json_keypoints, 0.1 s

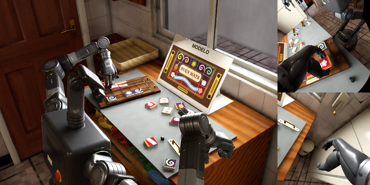R 412 -380 1035, 0 0 -100, 98 -20 0, 58, tips 15 10 125, 24 83 125, 7 83 126, -10 40 66, -22 39 60. L 404 438 953, -10 13 -99, 15 98 12, 43, tips 15 -17 124, 24 -75 125, 6 -76 125, -10 -43 56, -22 -42 51. Base. Camera -189 -882 1811, 44 72 -54, 83 -56 -7
{"right": {"points": [412.0, -380.4, 1155.3, 373.9, -372.3, 1035.3, 450.3, -387.9, 1035.3], "thumb": [14.6, 10.1, 124.6], "index": [23.6, 83.0, 125.5], "middle": [6.8, 83.2, 125.6], "ring": [-9.9, 40.2, 65.9], "little": [-21.6, 38.6, 59.8]}, "left": {"points": [417.1, 421.4, 1071.5, 409.1, 468.7, 957.0, 399.8, 406.4, 949.5], "thumb": [14.9, -17.0, 124.3], "index": [23.9, -75.4, 125.3], "middle": [6.3, -75.5, 125.2], "ring": [-10.1, -43.3, 55.8], "little": [-22.0, -41.8, 50.7]}, "base": [0.0, 0.0, 0.000]}

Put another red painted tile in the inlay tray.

{"right": {"points": [412.0, -380.5, 1155.2, 373.8, -372.3, 1035.2, 450.4, -387.9, 1035.3], "thumb": [14.6, 10.2, 124.6], "index": [23.6, 83.2, 125.5], "middle": [6.8, 83.8, 125.6], "ring": [-9.9, 40.2, 65.8], "little": [-21.4, 38.6, 59.8]}, "left": {"points": [413.9, 418.1, 1062.2, 405.6, 459.5, 947.2, 395.8, 412.2, 941.3], "thumb": [16.2, -29.3, 122.4], "index": [23.3, -68.6, 124.4], "middle": [6.5, -68.7, 123.1], "ring": [-10.2, -43.5, 55.7], "little": [-21.6, -41.8, 50.6]}, "base": [0.0, 0.1, 0.000]}
